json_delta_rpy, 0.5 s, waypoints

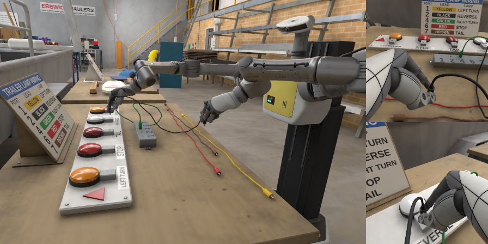R 905 -191 79, 46 37 -80, 64 -77 1, 1, tips 16 38 135, 17 61 136, 7 48 68, -11 46 60. L 558 148 117, 18 -57 -80, -95 -30 0, 2, tips 16 -37 135, 17 -62 135, 7 -49 67, -11 -47 60. Base. Camera 909 984 370, -29 -91 -29, -96 28 5

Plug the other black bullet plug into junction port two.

{"right": {"position": {"x": 0.1, "y": 0.4, "z": -16.1}, "rotation": {"roll": 0.0, "pitch": 0.3, "yaw": -0.2}, "grip": 0.00, "thumb": {"thumb_x": 2.0, "thumb_y": 15.0, "thumb_z": -5.1}, "index": {"index_x": 3.4, "index_y": -16.1, "index_z": -6.0}, "middle": {"middle_x": 0.0, "middle_y": -0.5, "middle_z": 0.4}, "ring": {"ring_x": 0.0, "ring_y": -0.3, "ring_z": 0.4}}, "left": {"position": {"x": -0.2, "y": -0.5, "z": 0.3}, "rotation": {"roll": 0.3, "pitch": -0.2, "yaw": 0.0}, "grip": 0.00, "thumb": {"thumb_x": 1.2, "thumb_y": -8.9, "thumb_z": -2.8}, "index": {"index_x": 1.0, "index_y": 9.1, "index_z": -3.0}, "middle": {"middle_x": -0.1, "middle_y": 0.5, "middle_z": 0.5}, "ring": {"ring_x": 0.0, "ring_y": 0.1, "ring_z": 0.3}}, "base": {"forward": -0.1, "left": 0.3, "turn_left": 0.0}}
